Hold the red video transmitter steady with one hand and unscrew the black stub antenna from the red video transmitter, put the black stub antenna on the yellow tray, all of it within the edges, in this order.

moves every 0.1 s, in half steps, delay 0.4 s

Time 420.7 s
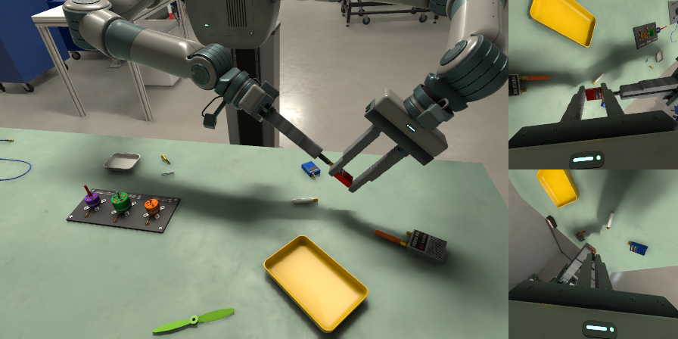C540 R528594372576554463489566574008e405545442 L538603363444582509425445537039e606535436

R497496503384418555500
R497496503386418554500
R497494503394424550500
R496494505406432544500
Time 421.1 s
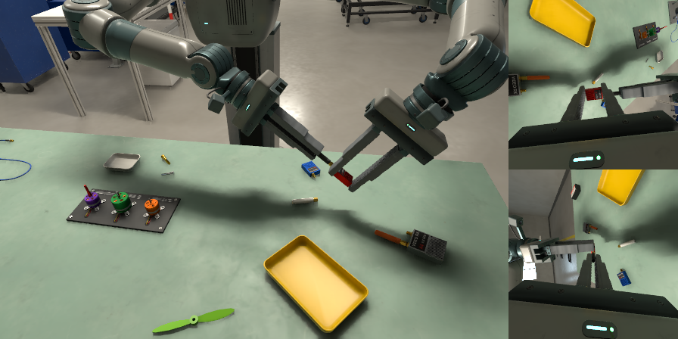C540 R528594373575554463445583508008e405544443 L538603363444583509425445537039e605534436

R496494505433454531500
hold
hold
hold
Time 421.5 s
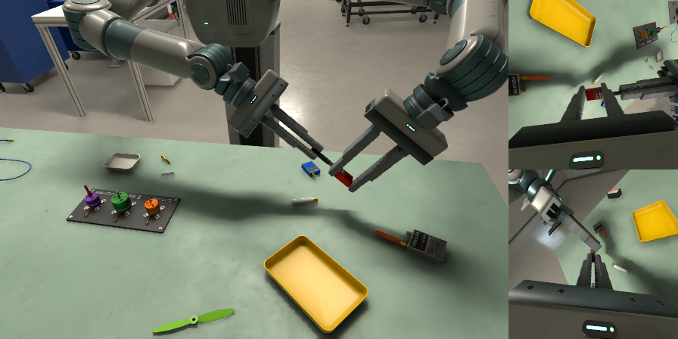C540 R528594372575555463436549441008e405545443 L538603363444583509425445537039e605534436

hold
hold
R499498504500500500510
R501498503505502497509
